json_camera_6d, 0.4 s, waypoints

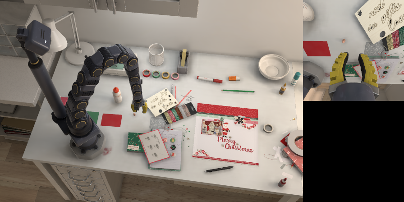R -56 41 1648, 5 53 85, 98 13 -14, 27. Camera 1501, -3 -53 -85
{"arm": {"position": [-0.056, 0.041, 1.648], "rotation": [0.179, -0.840, 0.513, 0.982, 0.125, -0.139], "gripper": 0.027}}

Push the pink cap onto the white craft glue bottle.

{"arm": {"position": [-0.084, 0.051, 1.702], "rotation": [0.201, -0.833, 0.515, 0.978, 0.147, -0.145], "gripper": 0.026}}
